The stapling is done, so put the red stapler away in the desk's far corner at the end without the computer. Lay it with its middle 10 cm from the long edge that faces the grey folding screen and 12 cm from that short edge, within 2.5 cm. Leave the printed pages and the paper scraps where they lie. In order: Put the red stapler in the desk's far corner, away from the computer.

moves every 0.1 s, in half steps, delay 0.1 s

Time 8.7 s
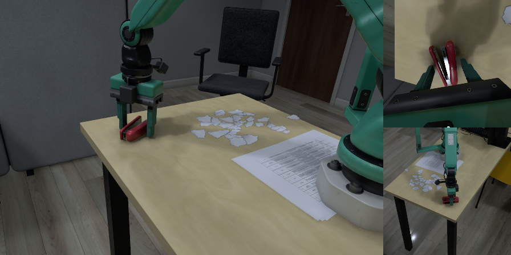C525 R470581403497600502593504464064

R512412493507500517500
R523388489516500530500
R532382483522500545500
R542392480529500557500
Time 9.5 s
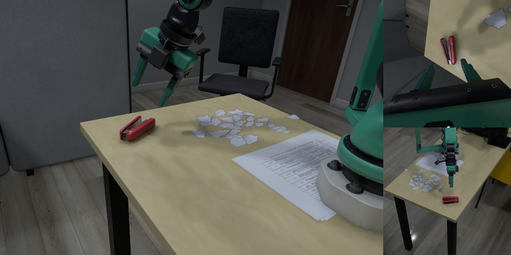C525 R479555399457588520582547469064

hold
R503496498
hold
hold
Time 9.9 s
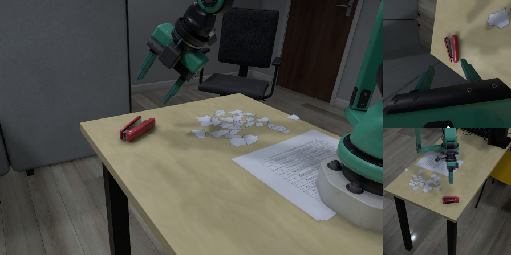C525 R480553398449583524578556471064

hold
hold
hold
hold
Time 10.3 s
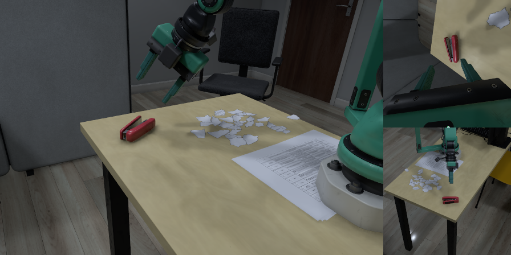C525 R480553398449583524578556471064

hold
hold
hold
hold
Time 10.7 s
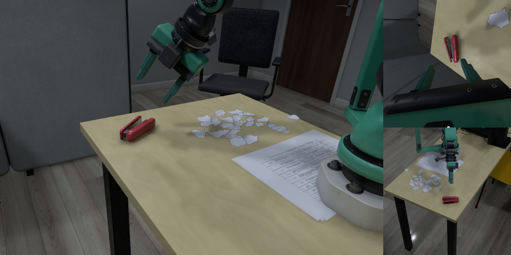C525 R480553398449583524578556471064

done
